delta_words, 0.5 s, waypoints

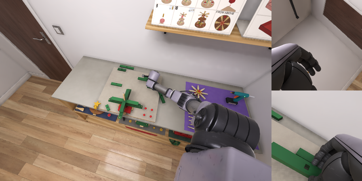R 129 825 645, -13 99 4, 26 0 96, 20, tips 14 29 124, 22 64 125, 5 65 125, -12 41 57, -27 39 52. L -422 549 -168, -64 72 27, 57 67 -47, 42, tips 15 -18 124, 23 -76 125, 5 -75 125, -13 -76 122, -34 -76 109. Base. Head -60 58. Camera 894, 0 84 54, 100 0 0

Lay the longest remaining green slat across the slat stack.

R left 12 up 16 near 15 close 15t504529489i499485495m500486495r500501499l500501498 L right 0 close 1t500500500i500500500m500501500r500500500l500500500 B500500500
